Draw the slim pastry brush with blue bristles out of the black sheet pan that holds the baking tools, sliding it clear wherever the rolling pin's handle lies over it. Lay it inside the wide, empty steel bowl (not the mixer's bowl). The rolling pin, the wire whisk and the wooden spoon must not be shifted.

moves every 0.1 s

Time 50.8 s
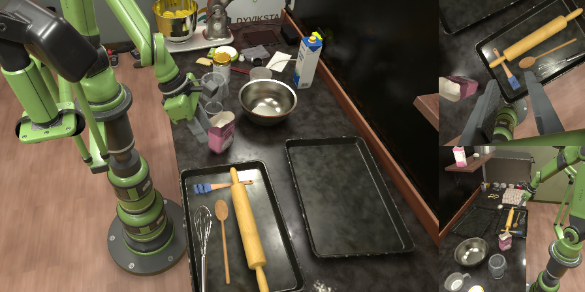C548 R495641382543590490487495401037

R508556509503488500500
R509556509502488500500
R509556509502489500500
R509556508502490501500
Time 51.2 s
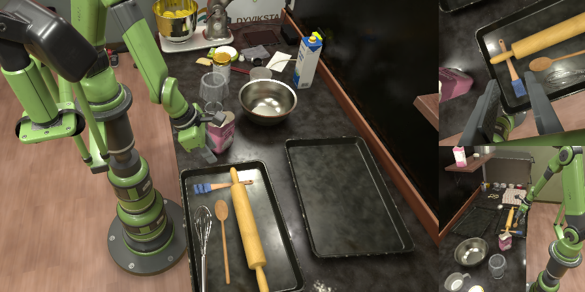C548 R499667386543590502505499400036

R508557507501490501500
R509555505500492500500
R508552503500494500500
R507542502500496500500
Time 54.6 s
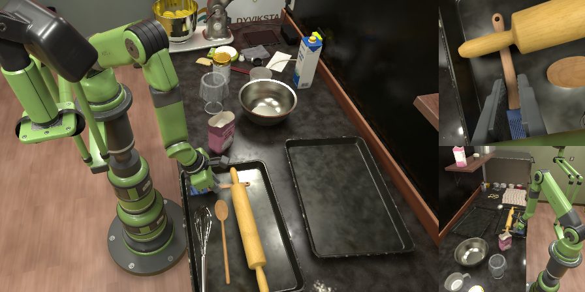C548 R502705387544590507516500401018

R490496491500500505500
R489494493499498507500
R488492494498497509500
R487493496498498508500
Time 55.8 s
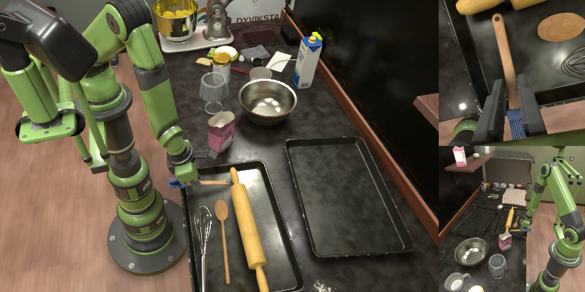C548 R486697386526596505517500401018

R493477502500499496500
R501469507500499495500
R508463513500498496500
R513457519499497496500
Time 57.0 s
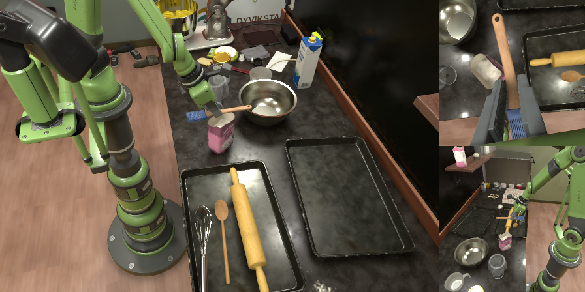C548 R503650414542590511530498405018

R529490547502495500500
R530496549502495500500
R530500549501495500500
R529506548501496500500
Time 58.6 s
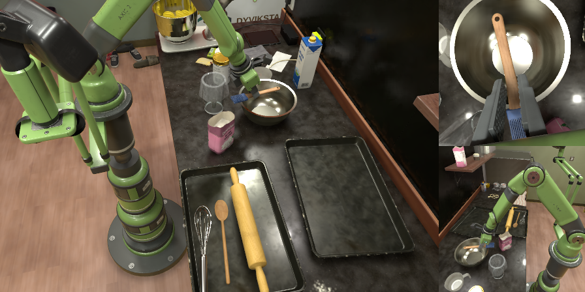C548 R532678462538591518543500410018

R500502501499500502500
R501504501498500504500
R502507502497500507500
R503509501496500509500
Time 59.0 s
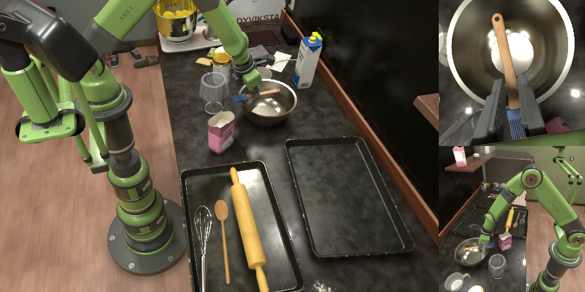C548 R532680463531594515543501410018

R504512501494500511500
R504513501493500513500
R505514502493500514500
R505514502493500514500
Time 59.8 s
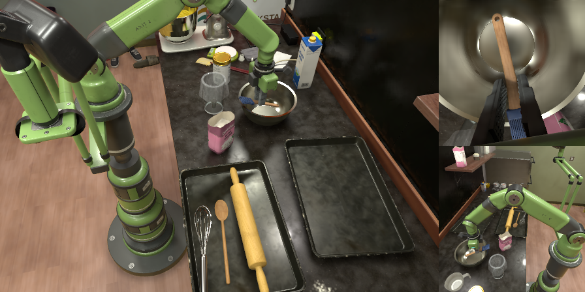C548 R536690464499600499542500409018

R502510501
R502510501
R502506500500500500500
R501503500
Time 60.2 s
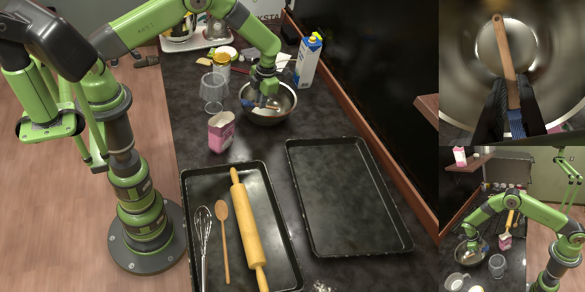C548 R536693465497600499542500409018

R500500500
hold
hold
R500500500500500500522
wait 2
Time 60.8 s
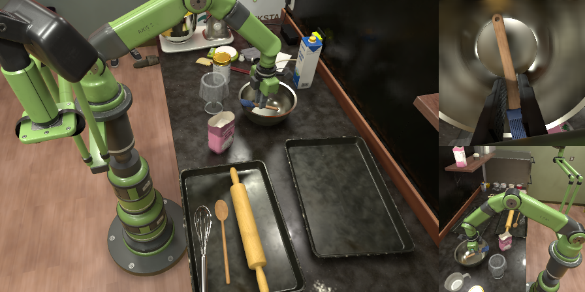C548 R536693465497600499542500409022

hold
hold
hold
R500498500
R500491500
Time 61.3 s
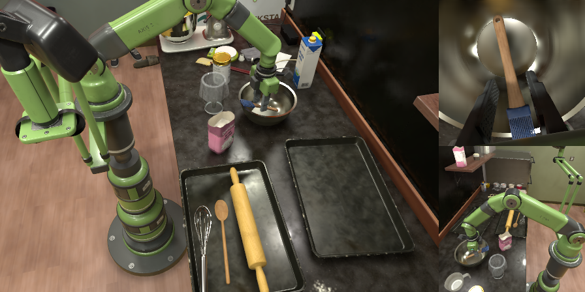C548 R536693465497600499542500409040

R501482500501500498530
R501473501503500493500
R501466500505500488500
R500464500507500485500
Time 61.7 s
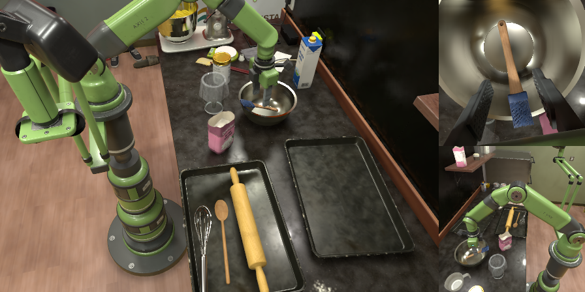C548 R537683465506600502542500409064

R500467500508500483500
R500469501508500483500
R500472500507500485500
R500479500505500489500
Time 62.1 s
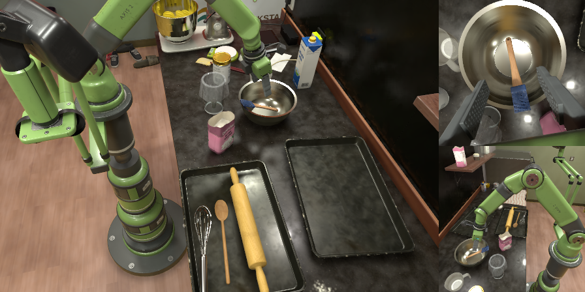C548 R537671465526596512542500409070

R500487500503500493500
hold
R500499500
hold
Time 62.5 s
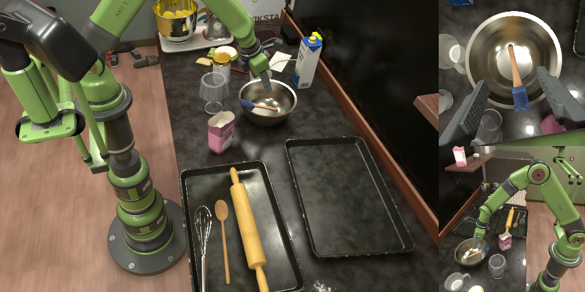C548 R537667465534593516542500409070

hold
R500500500
hold
hold
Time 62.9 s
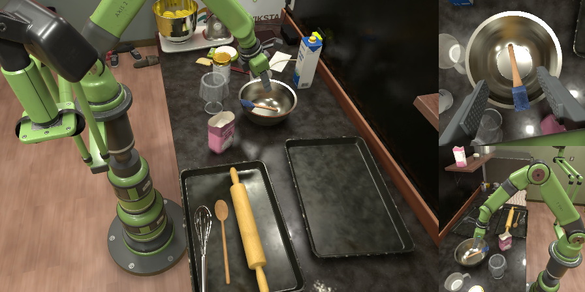C548 R537667465534593516542500409070

hold
hold
hold
hold
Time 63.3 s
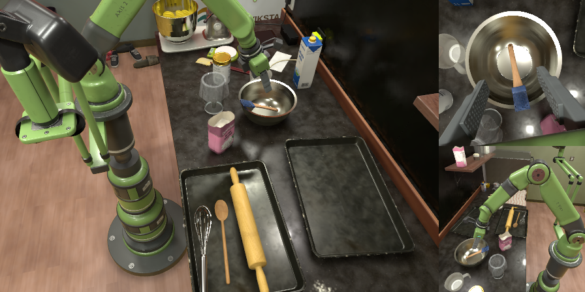C548 R537667465534593516542500409070

done
